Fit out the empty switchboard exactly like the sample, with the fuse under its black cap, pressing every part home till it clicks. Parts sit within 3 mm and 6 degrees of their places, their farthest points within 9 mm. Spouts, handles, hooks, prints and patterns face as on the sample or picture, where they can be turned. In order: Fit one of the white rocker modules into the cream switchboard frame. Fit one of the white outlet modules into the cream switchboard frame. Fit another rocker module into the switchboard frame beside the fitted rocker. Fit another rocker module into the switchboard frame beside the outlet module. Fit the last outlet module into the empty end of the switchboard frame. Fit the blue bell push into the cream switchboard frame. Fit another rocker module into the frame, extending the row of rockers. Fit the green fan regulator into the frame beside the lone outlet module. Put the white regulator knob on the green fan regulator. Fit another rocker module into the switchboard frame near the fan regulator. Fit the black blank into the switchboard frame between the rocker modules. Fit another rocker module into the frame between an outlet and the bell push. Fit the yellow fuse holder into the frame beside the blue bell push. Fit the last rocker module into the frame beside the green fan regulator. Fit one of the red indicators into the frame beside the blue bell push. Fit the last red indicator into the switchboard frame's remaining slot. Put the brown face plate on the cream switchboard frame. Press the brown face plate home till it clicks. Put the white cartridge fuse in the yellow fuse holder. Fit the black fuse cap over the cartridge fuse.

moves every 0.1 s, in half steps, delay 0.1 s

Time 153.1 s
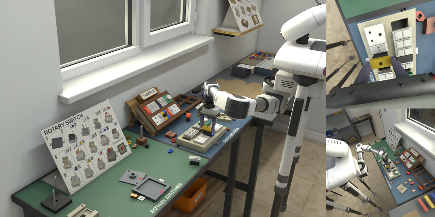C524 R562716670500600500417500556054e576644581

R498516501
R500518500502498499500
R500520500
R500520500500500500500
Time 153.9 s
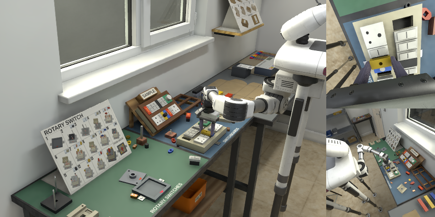C524 R562724670500600501417500556054e575648581

R500524500
R500526500
R500530500
R500534500
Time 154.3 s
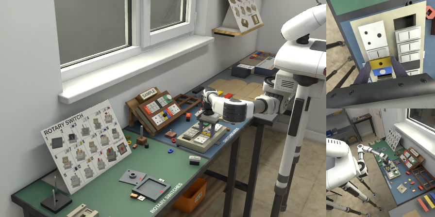C524 R562726670500600501417499556054e574649581

R500532500
hold
hold
R500514500
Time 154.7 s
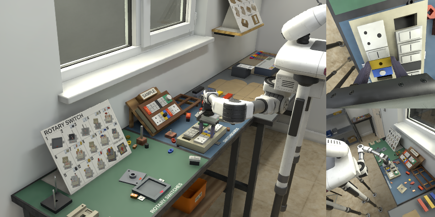C524 R562727670500600501417499556054e574649582

R500502500501500497510
R500500500501500497509
hold
hold
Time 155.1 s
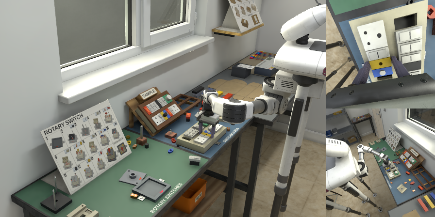C524 R562727670500600501417499556064e574649581

R500498500
R500490500
R501480497
R497468488500496500500
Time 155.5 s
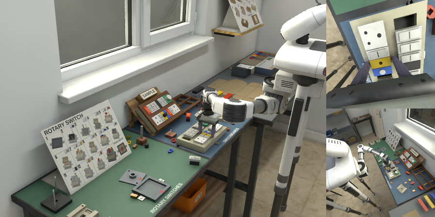C524 R562726670501600501417500556063e574649581

R492458475500494500500
R481460449500488500500
R470472422500482500500
R464486409500478500500
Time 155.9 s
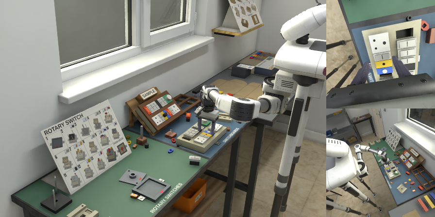C524 R559718662500600501414500551063e581645576

R464494405500478500500
R465498402498478501500
R465500402498478501500
R464502405500478500500e556512473
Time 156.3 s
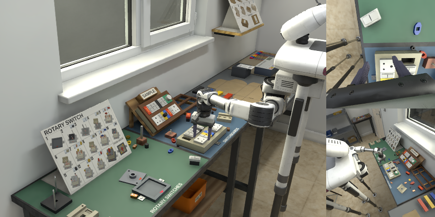C524 R551717642500600501407500536063e597644566

R464504409500478500500
R470508422498482501500
R476510437498486501500
R482516450500488500500
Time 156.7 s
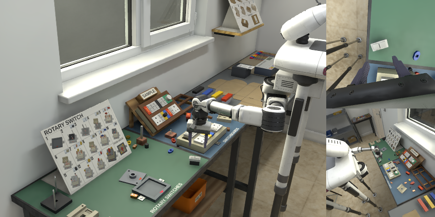C524 R544718624500600501403500522063e608646560

R486524462500490500500
R492526479
R498520492
R500512500
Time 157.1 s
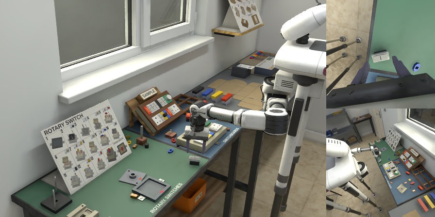C524 R542722618500600501401500517063e611649559

hold
hold
hold
R500508500
R500518500
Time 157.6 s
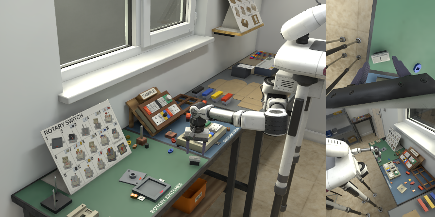C524 R542723618500600501401500517063e610650559

R500526500
R500530500497498499500
R498526501
R501520502500500500500
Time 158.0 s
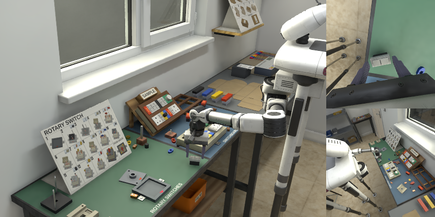C524 R542728618500600500401500516063e609652559

R500512500
hold
hold
R500500500500500500460
R500500500500500500460
